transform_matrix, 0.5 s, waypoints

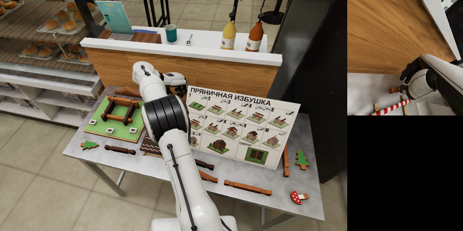R 787 74 54, -6 -15 -99, 61 -78 9, 13, tips 22 49 177, 34 84 178, 9 84 178, -14 57 94, -30 56 84. Base. Camera 60 41 837, 60 6 -80, -2 -100 -9
matrix: 0.788 0.614 -0.056 0.787 0.600 -0.785 -0.154 0.074 -0.139 0.088 -0.986 0.054; gripper: 0.013; thumb: 0.022 0.049 0.177; index: 0.034 0.084 0.178; middle: 0.009 0.084 0.178; ring: -0.014 0.057 0.094; little: -0.030 0.056 0.084
base: 0.000 0.000 0.000

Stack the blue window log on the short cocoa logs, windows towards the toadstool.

matrix: 0.297 0.954 -0.037 0.765 0.941 -0.299 -0.157 0.040 -0.161 0.012 -0.987 0.059; gripper: 0.023; thumb: 0.022 0.044 0.177; index: 0.034 0.089 0.178; middle: 0.009 0.089 0.178
